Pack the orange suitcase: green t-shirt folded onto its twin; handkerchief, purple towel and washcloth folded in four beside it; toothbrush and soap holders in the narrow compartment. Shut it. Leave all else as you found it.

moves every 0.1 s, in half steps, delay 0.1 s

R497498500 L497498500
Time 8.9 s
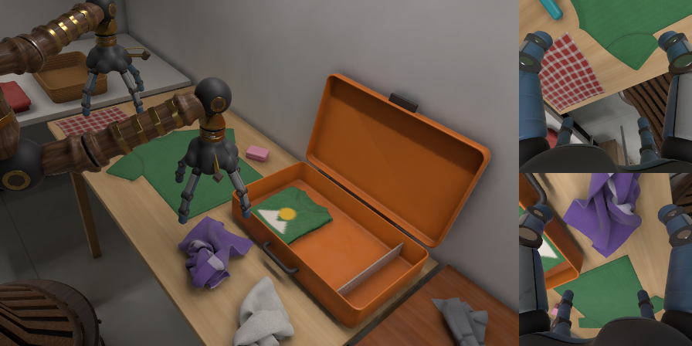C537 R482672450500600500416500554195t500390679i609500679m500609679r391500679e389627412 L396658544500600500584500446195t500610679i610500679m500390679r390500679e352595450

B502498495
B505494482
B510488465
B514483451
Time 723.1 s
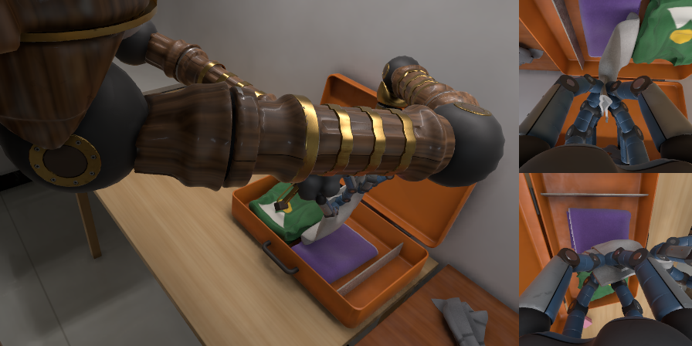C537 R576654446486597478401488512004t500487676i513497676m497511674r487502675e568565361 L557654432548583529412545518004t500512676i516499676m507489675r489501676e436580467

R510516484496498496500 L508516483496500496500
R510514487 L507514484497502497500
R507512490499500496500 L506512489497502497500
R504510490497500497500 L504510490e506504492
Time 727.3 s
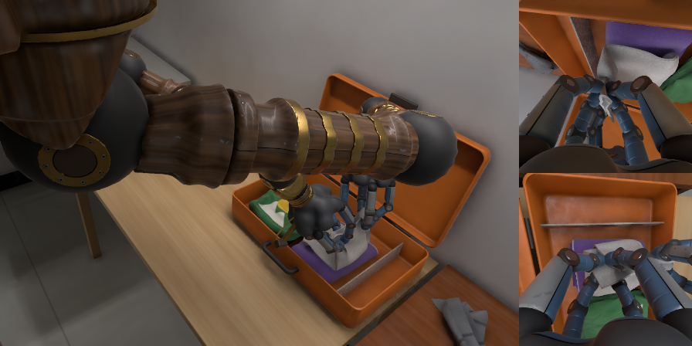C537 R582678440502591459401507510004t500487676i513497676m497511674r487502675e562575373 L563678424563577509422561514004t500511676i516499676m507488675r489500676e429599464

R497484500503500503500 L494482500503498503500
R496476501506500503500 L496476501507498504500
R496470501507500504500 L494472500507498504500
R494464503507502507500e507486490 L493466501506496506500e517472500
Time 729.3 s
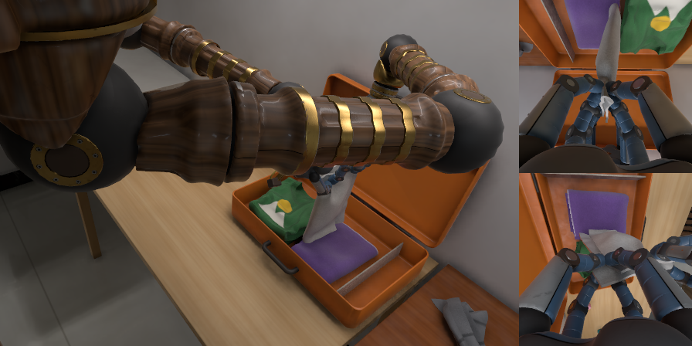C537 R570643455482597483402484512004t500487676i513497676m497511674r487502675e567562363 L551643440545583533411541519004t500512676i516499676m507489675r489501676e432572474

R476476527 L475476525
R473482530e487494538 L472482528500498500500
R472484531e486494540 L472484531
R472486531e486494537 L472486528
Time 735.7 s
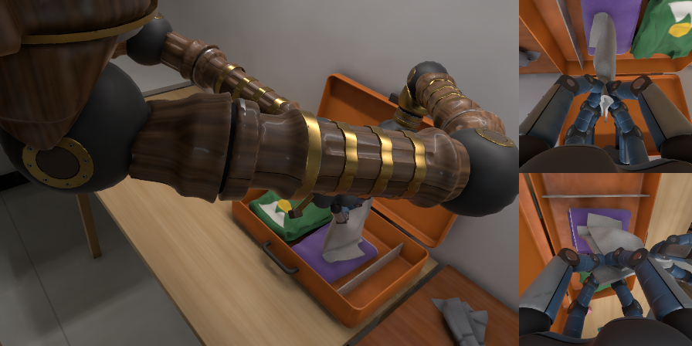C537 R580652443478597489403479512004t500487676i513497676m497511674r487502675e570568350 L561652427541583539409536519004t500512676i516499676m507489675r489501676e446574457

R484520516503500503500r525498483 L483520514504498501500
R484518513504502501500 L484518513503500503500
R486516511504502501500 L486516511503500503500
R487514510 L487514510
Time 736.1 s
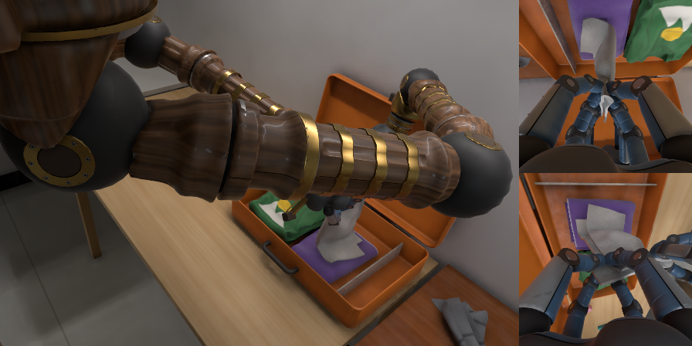C537 R577657446476597491403477512004t500487676i513497676m497511674r487502675e568571352 L558657431539583541408534519004t500512676i516499676m507489675r489501676e445577458

R490512510501500501500 L489512508501498501500
R492510508 L490510507
R493506504503500500500 L492506503
L493502501
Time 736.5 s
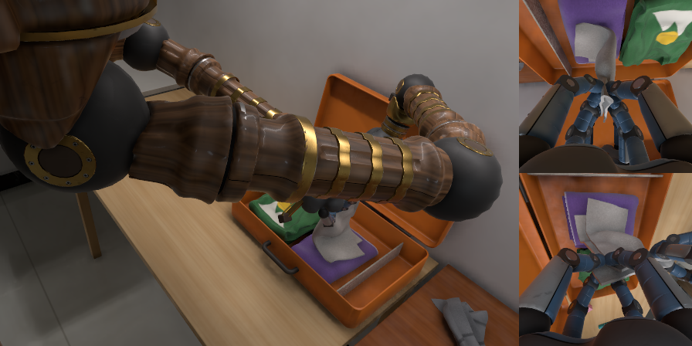C537 R575660449475596492404476512004t500487676i513497676m497511674r487502675e567574354 L556660433537583542407533518004t500512676i516499676m507489675r489501676e444578459

R497498500 L496498499
hold
hold
hold
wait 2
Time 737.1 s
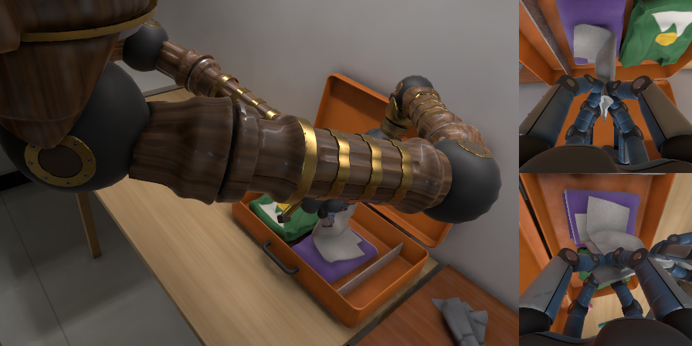C537 R575661449475596493404476512004t500487676i513497676m497511674r487502675e567574353 L556660434537583542407533518004t500512676i516499676m507489675r489501676e443579459

R496498501 L494500500
R493502504 L492502503503500500500
R490504507501500501500 L490504507
R489506508 L489506508
R490508510501500501500 L489508508501498501500
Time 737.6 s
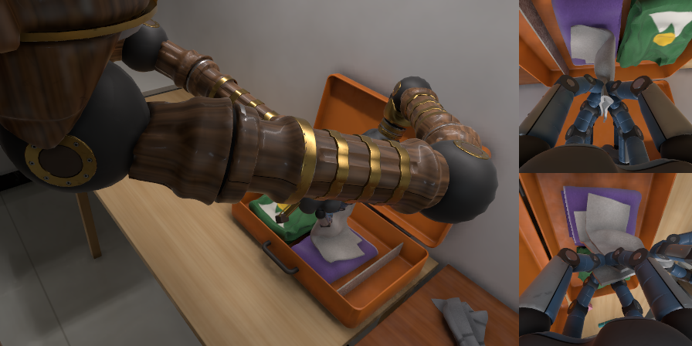C537 R574662450474596493404475512004t500487676i513497676m497511674r487502675e567575354 L555662435537582543407532519004t500512676i516499676m507489675r489501676e443579459

R489512511 L487510510503498503500
R487514510504500501500e496508516 L487514510
R487514510506500503500 L487516510504498501500e501504496
R490514510506502503500 L487516510506498503500e504502493
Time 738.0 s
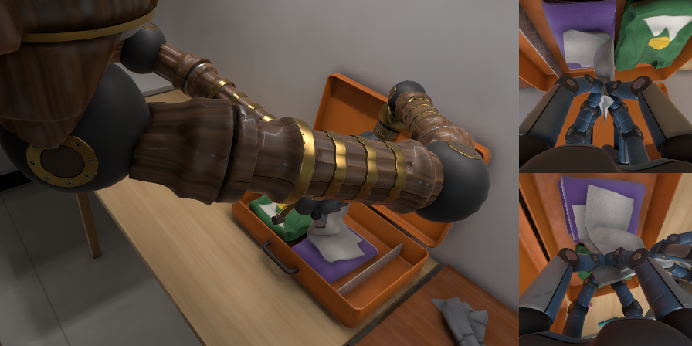C537 R571665453473596495404473511004t500487676i513497676m497511674r487502675e566577356 L553665438535582545407531518004t500512676i516499676m507489675r489501676e442581460

R490516510504502504500 L489516508504498504500e507502490
R489518508504500504500 L489518508504498504500e504508490
R489518508506500503500 L490516507506498503500
R492520506507502504500 L490520504506498503500
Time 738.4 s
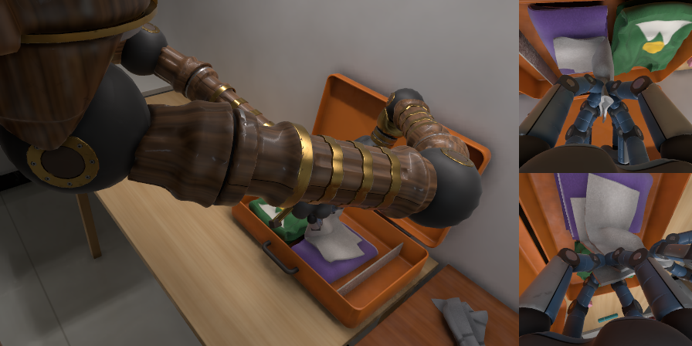C537 R569669455470595498405470511004t500487676i513497676m497511674r487502675e565580357 L551669440533581548405527518004t500512676i516499676m507489675r489501676e442581459

R493522504507502504500 L490520504507498504500
R496520501507502504500 L493520501506498506500
R499516499507500504500 L497518497506496506500
R503516492507500504500 L503518492507496504500
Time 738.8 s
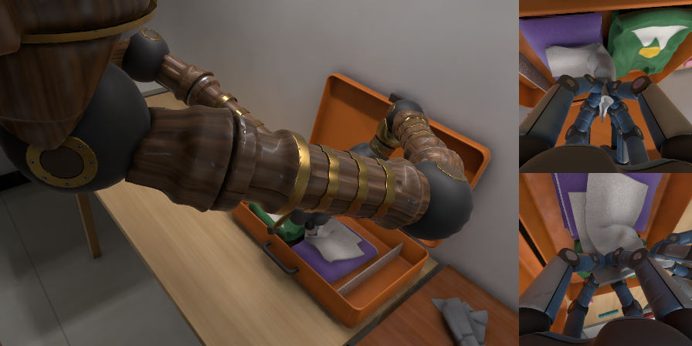C537 R569674456466594503406466510004t500488676i513497676m497511674r487502675e564585355 L550674441529580552404523518004t500512676i516499676m507489675r489501676e444584456

R507516487507502504500 L506516486507498504500
R511514483506502506500 L510514482507498504500
R510514482506500506500 L511514480507498504500
R511514483507500504500 L510514482506498503500
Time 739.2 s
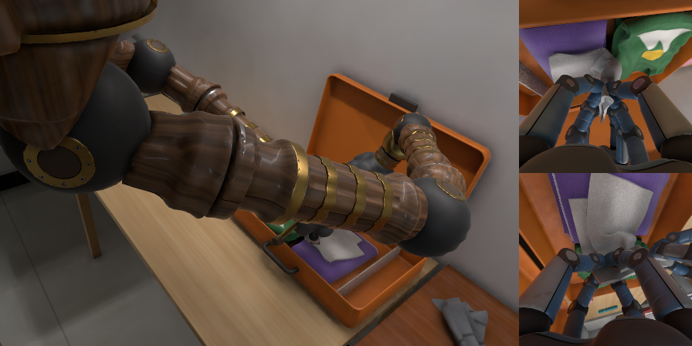C537 R571678454462592508408462509004t500488676i513497676m497511674r487502675e563589352 L552678439525578557403519517004t500512676i516500676m507489675r489501676e448586448

R510514484506502503500 L508512483504498504500
R508512486504502504500 L508510483504498504500
R508510486e497506500 L507510484504498501500
R507508487504500501500e499504499 L504508487503498500500
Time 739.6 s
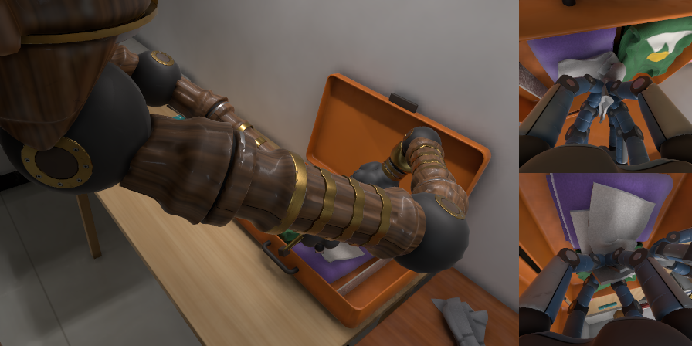C537 R573682450459591512410458508004t500488675i513497676m497512674r487502675e563593348 L555682435521577560402515516004t500512676i516500676m507489674r489502676e453588438

R506504492 L504506487503500500500
R504504493501500501500 L504504490501500501500
R501502493 L500502492
L499500496
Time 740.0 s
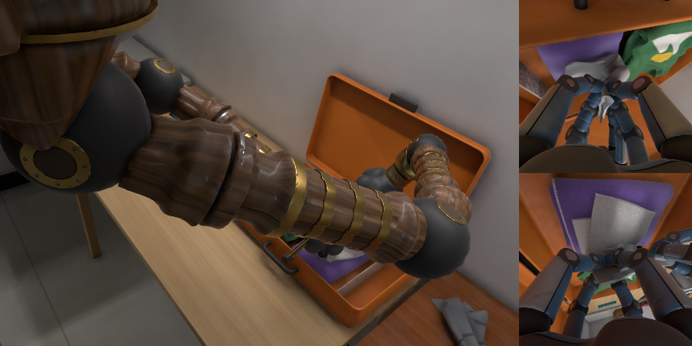C537 R575684448458590514410457508004t500488675i513497676m497512674r487502675e562594346 L556683433520576561402514516004t500512676i516500676m507489674r489502676e455589433

R499498499 L497498497501500499500
L496498499
hold
hold
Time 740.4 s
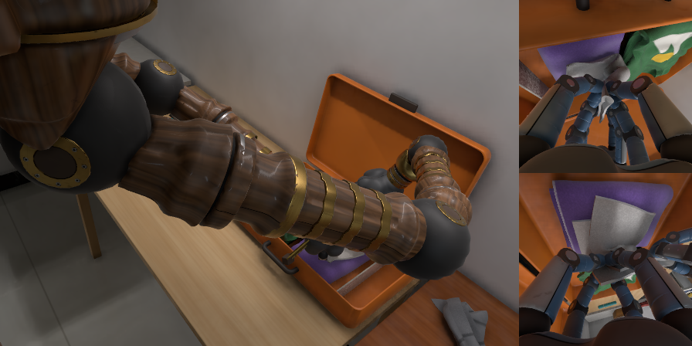C537 R575684448458590513410457508004t500488675i513497676m497512674r487502675e562594346 L556684433521576562402514516004t500512676i516500676m507489674r489502676e455589432

hold
R500500497501500501500 L499500496501500501500
R501502493503500503500 L501502493501498501500
R504506490504502501500 L503506489503498503500
R507508487506502503500 L504506487506498503500
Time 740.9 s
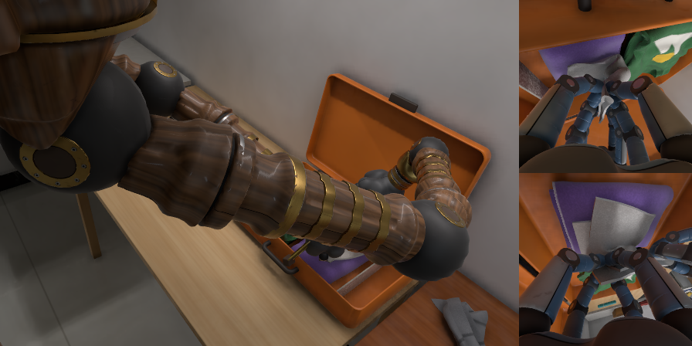C537 R576684448457589514410456507004t500488675i513497676m497512674r487502675e562595345 L557684432520576562402513515004t500512676i516500676m507489674r489502676e455590430

R507508487504500504500 L507508484506498503500
R507506487504500504500 L507506487
R504506490 L503504492504500501500
R503504494503502500500 L500504494504500501500
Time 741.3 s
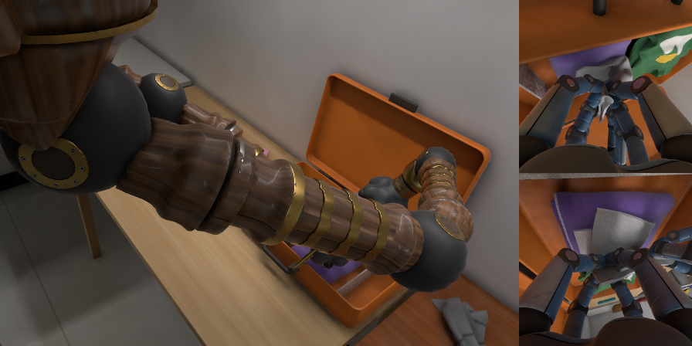C537 R578686445455587518412453506004t500488675i513497676m497512674r487502675e561597343 L559687430517574565402510514004t500512676i516500676m507489674r489502676e458591420

R499502499
R497498497500500500500 L496498496
hold
hold
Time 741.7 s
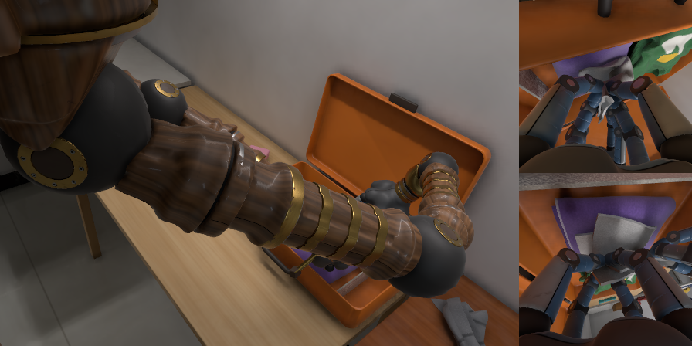C537 R578688444455587519412453506004t500488675i513497676m497512674r487502675e561598342 L560687429516573566401509515004t500512676i516500676m507489674r489502676e458592416

hold
R500498500i475503482m503477484 L497496497i473500482m496523484r525498482
R503498497t500510494i482503489m503484490r518498490 L497496494t500489493i480500488m496516490r517498488
R504496496t500497500i499503498m503501499r501498499 L497496492t500503499i497500497m496499499r500498498
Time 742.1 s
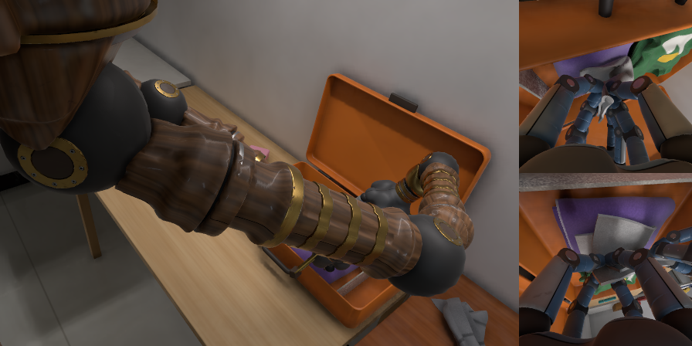C537 R579688444455587519412453506004t500488675i513497676m497512674r487502675e561598342 L560687429517573566401509515004t500512676i516500676m507489674r489502676e458592416

R506494494t500491503i508503503m503509504r493498503 L499496490t500507502i504500502m496491504r492498503
R507492490t500485503i514503503m503516504r486498504 L503494486t500514503i511501503m496484505r485499503
R508492486t500486503i515502503m503516504r484499504 L506492483t500515502i513501503m493483504r484499502
R511492483499500499500t500493501i510501501m501510502r491500502 L507490482499500499500t500509501i509500502m495488502r489500501
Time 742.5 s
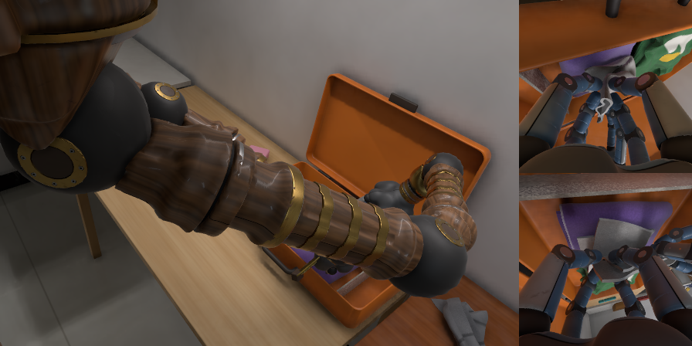C537 R581687442455587519412453506028t500476679i523500679m500523678r477500678e561598342 L561687426517573566401509515026t500523679i522500678m503478678r478500678e459592414

R513490479t500499500i503500500m500502500r498500500e506488500 L508490477497500497500t500502500i503500500m498497500r496500500
R513486479497498497500t500502500i499500500 L511484477497502497500t500498500r501500500
R514480480496498496500 L511478477497502497500
R511470480496500493500 L508470480496502496500e508480497
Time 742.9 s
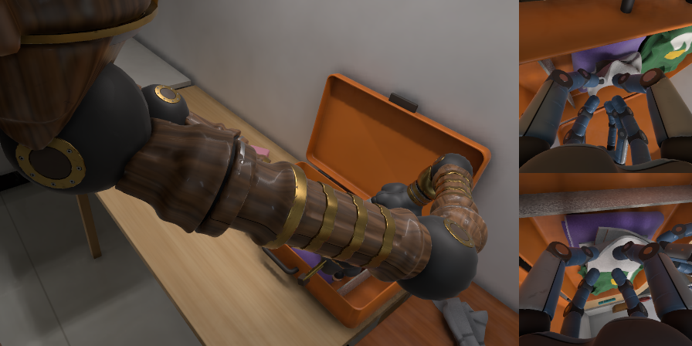C537 R584685438456588517411454506036t500472679i528500679m500528679r472500679e562595339 L564685422518574564402511515037t500528679i528500679m500472679r472500679e460591409

R506460480494500492500 L504462482493502496500m500501500
R501452487492498492500 L500450489490504493500
R499446496489498489500 L494446494487504490500
R494444500486498489500e516454516 L489444500486504489500
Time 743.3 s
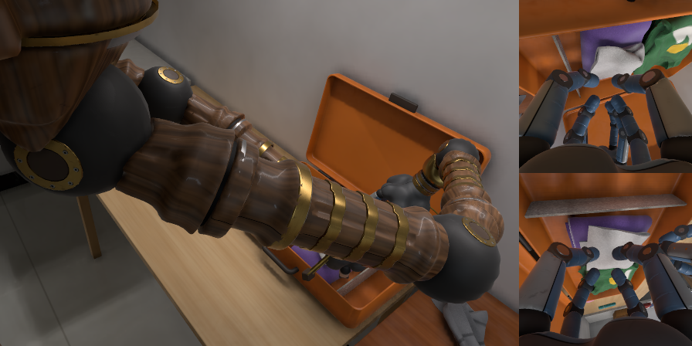C537 R586676435462592512408461508035t500473679i528500679m500528679r472500679e565590335 L566676418523577559403516517035t500527679i528500679m500472679r472500679e461586417

R493448501487498490500e514454520 L487450501486504492500
R493468501492498494500 L493468501492504494500
hold
L497498497
